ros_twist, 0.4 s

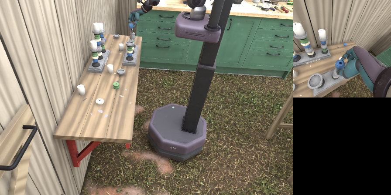R 483 -71 1058, 21 35 -91, 85 -52 -1, 19, tips 15 23 124, 15 69 125, 7 45 62, -10 43 56, -22 42 51. Base. Camera 32 1362 1625, 16 -75 -64, -97 -25 6

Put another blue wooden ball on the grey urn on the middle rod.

twist: {linear: {x: 0.000, y: 0.001, z: -0.058}, angular: {x: 0.00, y: 0.00, z: 0.00}}
gripper: {position: 0.004}
thumb: {thumb_x: 0.000, thumb_y: 0.000, thumb_z: 0.000}
index: {index_x: 0.000, index_y: 0.000, index_z: 0.000}
middle: {middle_x: 0.000, middle_y: 0.000, middle_z: 0.000}
ring: {ring_x: 0.000, ring_y: 0.000, ring_z: 0.000}
little: {little_x: 0.000, little_y: 0.000, little_z: 0.000}
cmd_vel: {linear: {x: 0.000, y: 0.000}, angular: {z: 0.000}}
